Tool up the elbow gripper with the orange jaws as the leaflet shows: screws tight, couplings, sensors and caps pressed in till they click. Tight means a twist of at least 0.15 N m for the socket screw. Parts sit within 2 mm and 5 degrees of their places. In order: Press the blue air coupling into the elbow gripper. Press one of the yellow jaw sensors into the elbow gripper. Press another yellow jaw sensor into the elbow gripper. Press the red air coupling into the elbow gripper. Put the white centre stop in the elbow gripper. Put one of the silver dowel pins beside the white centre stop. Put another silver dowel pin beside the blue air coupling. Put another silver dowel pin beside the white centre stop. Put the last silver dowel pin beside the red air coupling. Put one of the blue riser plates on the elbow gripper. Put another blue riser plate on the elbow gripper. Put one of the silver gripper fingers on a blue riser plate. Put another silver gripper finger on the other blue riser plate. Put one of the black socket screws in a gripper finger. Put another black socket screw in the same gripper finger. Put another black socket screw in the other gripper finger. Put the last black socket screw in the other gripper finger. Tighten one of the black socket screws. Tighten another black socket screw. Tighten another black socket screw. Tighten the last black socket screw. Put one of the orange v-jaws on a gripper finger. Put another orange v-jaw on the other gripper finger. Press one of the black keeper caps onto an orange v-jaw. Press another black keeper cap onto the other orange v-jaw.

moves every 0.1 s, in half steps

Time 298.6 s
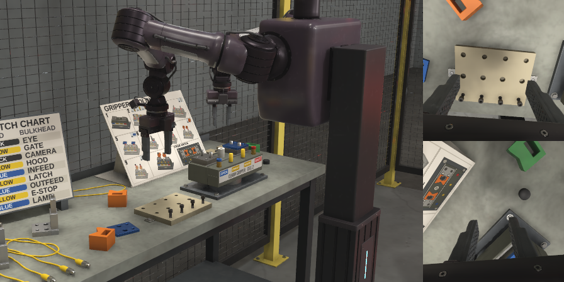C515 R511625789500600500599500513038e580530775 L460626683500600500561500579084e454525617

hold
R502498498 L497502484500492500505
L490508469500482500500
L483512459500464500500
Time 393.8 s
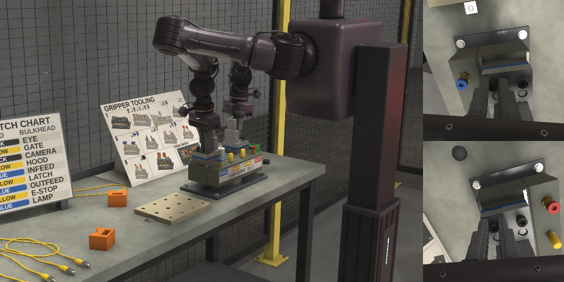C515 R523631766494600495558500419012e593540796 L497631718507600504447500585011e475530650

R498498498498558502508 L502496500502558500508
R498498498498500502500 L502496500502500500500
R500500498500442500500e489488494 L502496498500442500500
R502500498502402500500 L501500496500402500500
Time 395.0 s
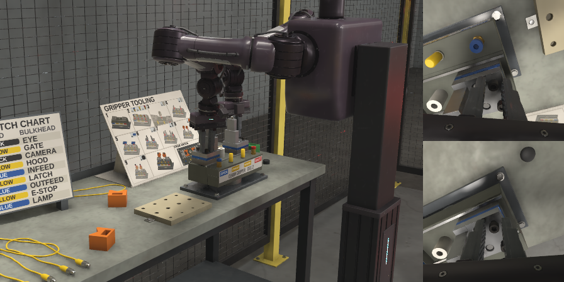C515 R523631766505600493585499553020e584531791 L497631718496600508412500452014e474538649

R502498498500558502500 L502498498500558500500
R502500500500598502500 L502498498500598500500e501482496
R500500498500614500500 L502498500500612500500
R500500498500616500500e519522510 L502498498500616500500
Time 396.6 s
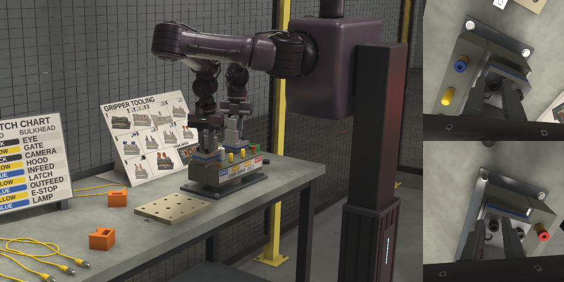C515 R523631766499600491599499487021e589536794 L497631718501600509402500519020e474535647

R500498498500384500500e468474484 L502498500500386500500
R502498498500398500486 L500500498500398500487
R502498500500444500500 L502500498500444500500
R502498500500500500500 L502498498500498500500
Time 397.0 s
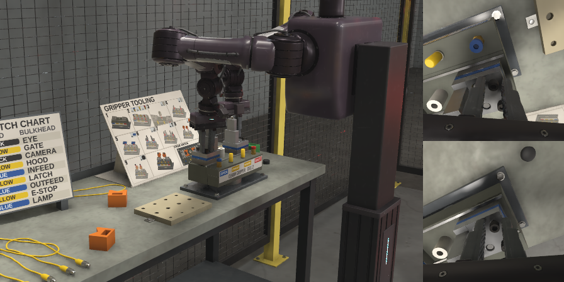C515 R523631766505600493585499553021e584532792 L497631718496600508412500453020e474539649

R504498499500556502500 L504498497500556500500e502486500
R504500499500598502500e523520514 L504498499500598500500
R499500496500614500500 L502498500500614500500
R499498496500616500500 L502498500500616500500
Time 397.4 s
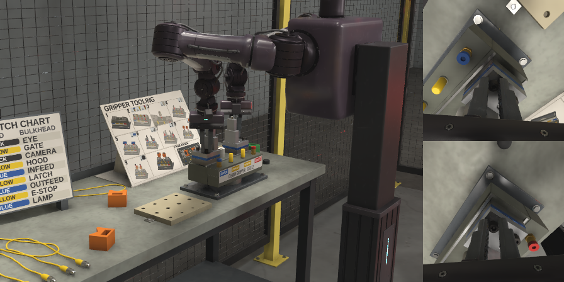C515 R523631766500600492600499493012e588535794 L497631718501600508401500513012e474535647

R499498496500614502500 L502498500500614500500
R499498496498614502500e516520507 L502498500500614500500e505476515
R497498496498616502500 L502498500502616500500
R498498498500604500510 L502498500502604500510
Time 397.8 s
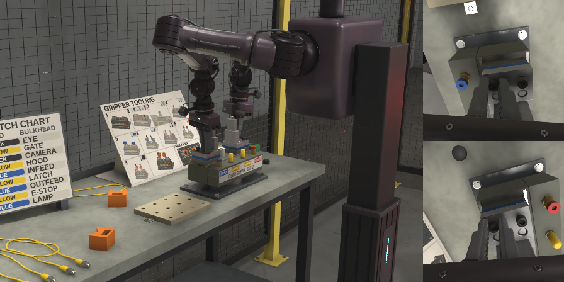C515 R523631766493600495558500418012e593540796 L497631718507600504447500585012e475531650

R498498498500556500508 L502496500500556500508
R498498498500512502500 L502496500500512500500
hold
R498498498498496502500
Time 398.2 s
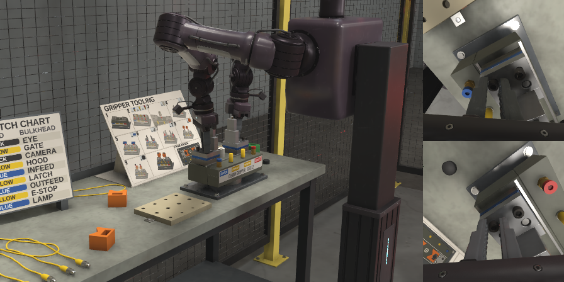C515 R523631766492600497536500407015e593542796 L497631718508600502469500595014e475529652

hold
hold
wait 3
L502500498
L501500496
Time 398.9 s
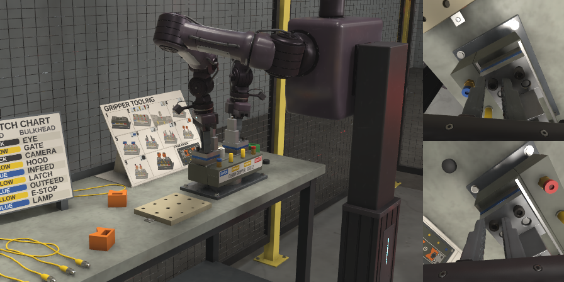C515 R523631766492600496538499407020e594542796 L497631718508600503469500595020e475529651

L501500496
hold
hold
R502498498502452500500 L502500498500450500500e496510491
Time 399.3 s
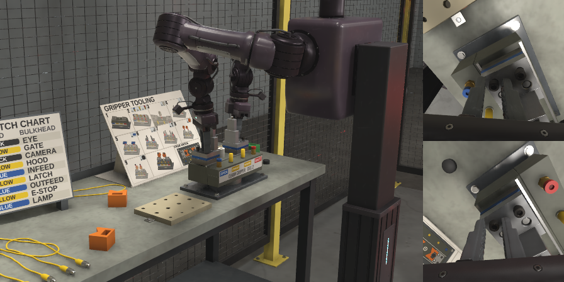C515 R523631766492600496542500409020e594542796 L497631718508600503464500593020e475530651

R502500498502402500500e487480497 L502500498500400500500
R502498498500386500500 L502498498500386500500
R500498498500384500500 L502498498500386500500e496520491
R502498498500384500500 L502498498500384500500
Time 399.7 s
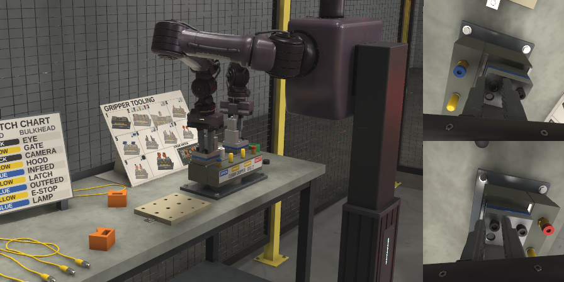C515 R523631765498600492597500474020e590538795 L497631718503600508405500532020e474534647

R502498500500384500500e470474486 L502498500500384500500
R502498500500386500500 L502500500500384500500
R502498500500394500486 L502500500500392500487e501514514
R504500497500438500500 L502498498500438500500
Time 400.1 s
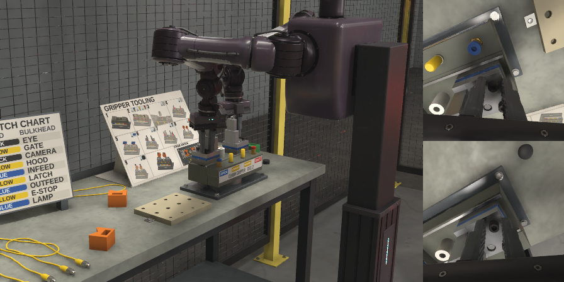C515 R523631766505600493586499551020e585532792 L497631718496600508411500454020e474538648

R502498498500494502500 L502498500500494500500
R504500499500552500500 L504498499500552500500
R502498498500596500500 L502498498500596500500
R500498498500612500500e523524514 L502498498500612500500e502480500
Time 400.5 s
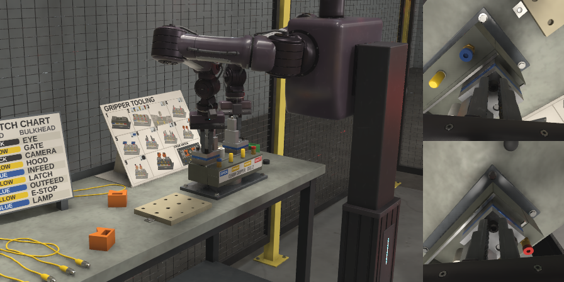C515 R523631766502600492598499517012e587535793 L497631718499600509401500489011e474537647

R500498498500616502500 L502498498500614502500
R500498498500616502500 L502498498500616500500
R500498498500614500500e514520507 L502498498500616500500e506478517
R500498498500614500500 L504498497500616500500
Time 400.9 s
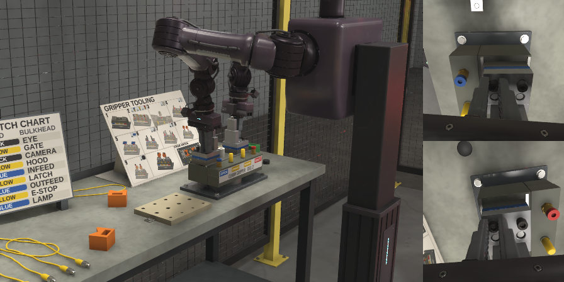C515 R523631766494600494568500427012e592539796 L497631718507600505436500577011e474532648

R498498498500606502510 L504498497500606500510
R498498498500562502508 L504498497502562500508
R498498498500508502500 L504498497502508500500
R498498498500448500500e491488498 L504498497500448500500e499504496
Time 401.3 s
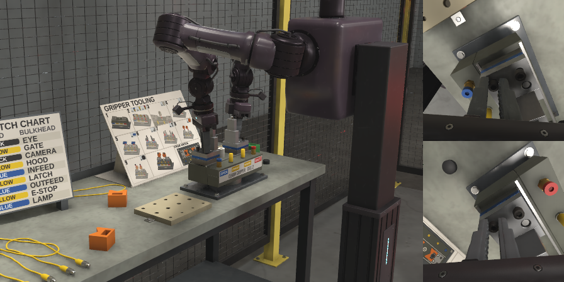C515 R523631766492600496543500410017e593542796 L497631718508600503462500593020e475530651

R498498498500404500500 L504498497500404500500
R502498498500386500500 L500498498500386500500
R502498498500384500500e478478490 L500500498500384500500
R502498498500384500500 L502500498500384500500
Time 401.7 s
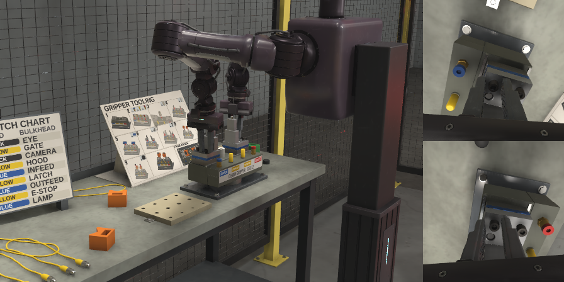C515 R523631765497600492593499463020e590538795 L497631718504600508409500543019e474534647

R502498500500384500500 L502498498500384500500e498520502
R504498499500384500500 L502498500500384500500
R502498500500394502487 L502498500500394500487e501512514
R502500498498440502500 L502500498500438500500
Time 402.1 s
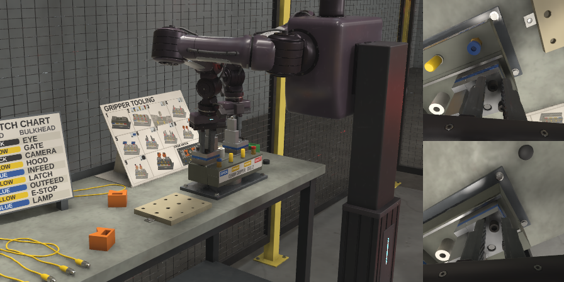C515 R523631766504600493586500551020e585532792 L497631718496600508411500454019e474538648

R502500498500494500500 L502498500500494500500
R504500499500552500500 L504500499500552500500
R500498498500596500500 L502498500500596500500
R500498498500614500500e521522512 L502498498500612500500e504482499
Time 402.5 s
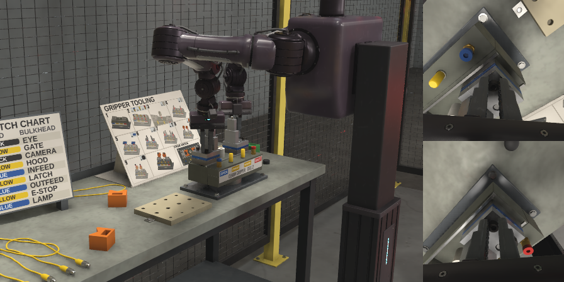C515 R523631766501600491600499507012e587535794 L497631718500600509400500500012e474537647

R500498498500616500500 L502498498500616500500
R500498498500616500500 L502498498500616500500
R500498498500616500500 L502498498500616500500e506476517
R500498498500616502500 L504498497500616500500
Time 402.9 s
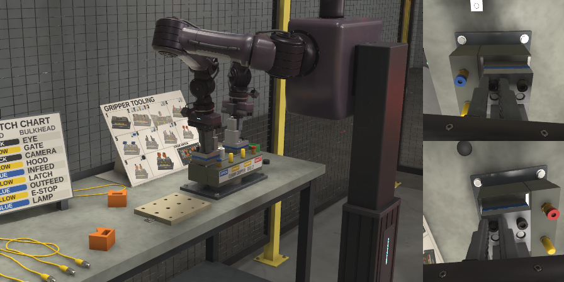C515 R523631766494600494568500427012e592540796 L497631718507600505437500578012e474532649

R498498498500606502510e504512501 L504498497502606500510
R498498498500562500508 L504498497502562500508
R498498498500508500500 L504498497500506500500
R498498498500450502500 L502498498500448500500
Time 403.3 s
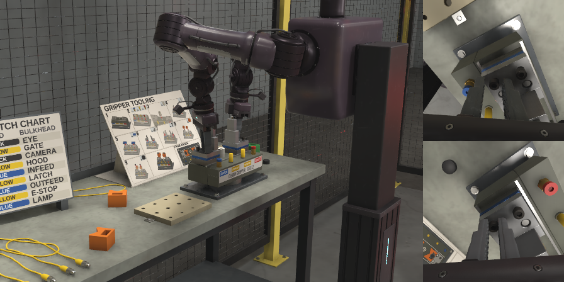C515 R523631766492600496544500410017e593541796 L498631718508600503462500592020e475530651

R498498498500404502500 L500500498500404500500e495520485
R502498498500386500500 L500500498500386500500
R502498498500386500500 L502498498500386500500
R504498497500384500500e473474487 L502498498500384500500e497520496
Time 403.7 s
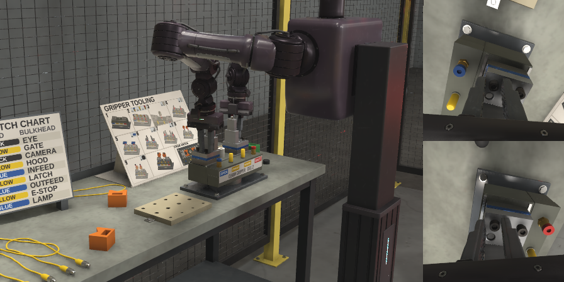C515 R523631765498600491596500473020e591538795 L497631718503600508405500532020e474535647

R502498500500384500500 L502500498500384500500
R502498500500384500500 L502498500500384500500
R502498500500394500487 L502500500500394500486e501516514
R502498500500440502500 L502500498500440500500
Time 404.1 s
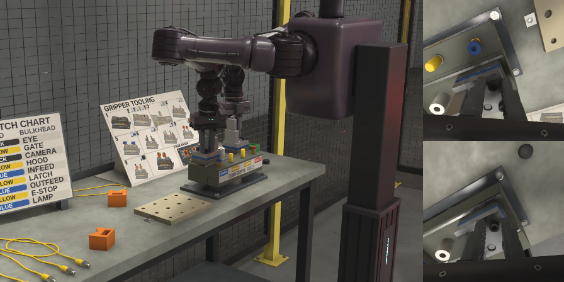C515 R523631766505600492586500551020e585533792 L497631718496600508411500454020e474538648

R502498500500494502500 L502498498500494500500
R504500497500552500500 L502498500500550500500
R501498496500594500500e517522511 L502498500498594500500
R501498496500612500500 L502498500500612500500
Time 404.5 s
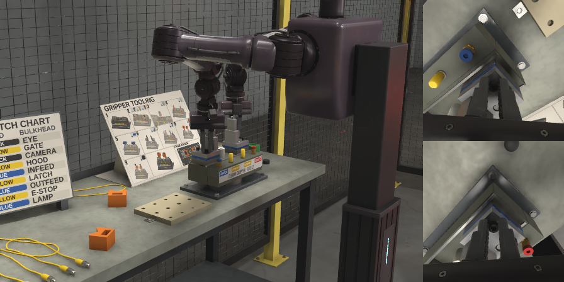C515 R523631766501600492600500507012e587535793 L497631718500600508400500500011e474537647

R501498496500616500500e520522510 L502498500502616500500e503476504
R499498496500616500500 L502498500502616500500
R499498496500616500500 L502498500500616502500
R497498496498616502500 L504498499500616502500
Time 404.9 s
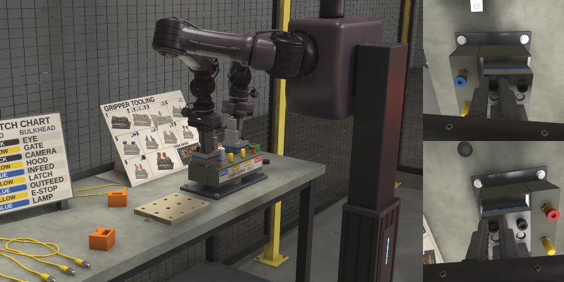C515 R523631766495600494576500435012e592540796 L497631718506600506428500570011e474533649

R497498496498608502510e505516503 L504498497502606500510e509476525
R497498496500562502508 L504498497502562500509
R498498498500514502500 L504498497500516500500
hold
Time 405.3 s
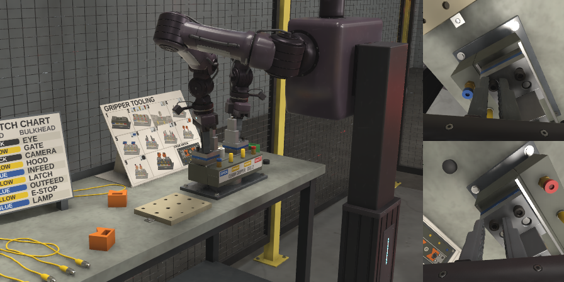C515 R523631766492600497537500407022e593542796 L497631718508600502469500595017e475529652

hold
L504498497500498500500
hold
hold
hold
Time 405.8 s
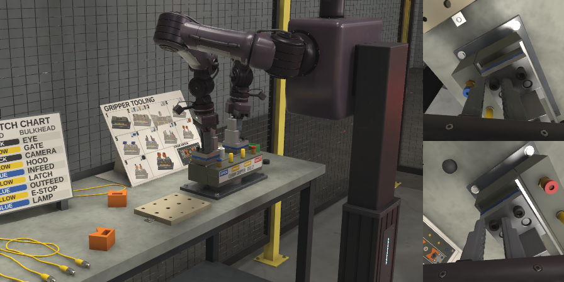C515 R523631766492600497537500407020e593542796 L497631718508600502469500595020e475529651

R500500498500450500500 L502498498500450500500
R502498498500402500500 L502498498500402500500
R502496498500386500500e482478492 L500500498500386500500e492526481
R502498498500384500500 L500500498500384500500
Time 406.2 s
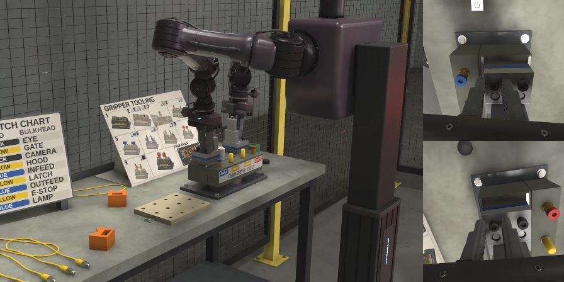C515 R523631766495600492583500444020e592539796 L497631718506600507421500561020e474533648

R502498498500384500500 L502498498500384500500
R502498498500384500500e468474486 L502498500500384500500e501518504
R502498500500386502500 L502500498500384500500
R502498500500394502486 L502498498500394500486
